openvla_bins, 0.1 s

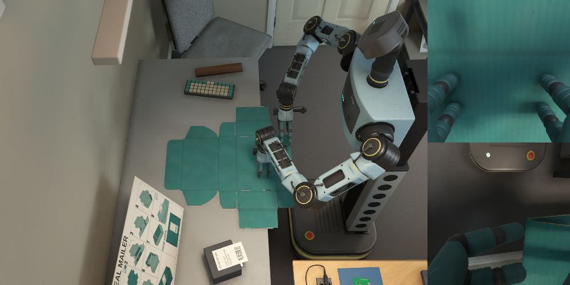R 318 -61 1946, 4 70 72, -2 72 -70, 61, tips 19 16 115, 19 92 115, -19 96 112, -19 17 102. L 213 96 1834, 5 55 83, -1 83 -55, 86, tips 19 51 131, 19 -51 131, -19 -52 131, -19 52 131. Base. Camera 2409, -5 -55 -83

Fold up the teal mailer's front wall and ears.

129 114 134 121 128 129 138 128 128 128 128 128 128 128 130 126 128 128 128 128 128 128 128 128 128 203 128 128 128 128 128 128 128 128 128 128 128 128 128 128 128
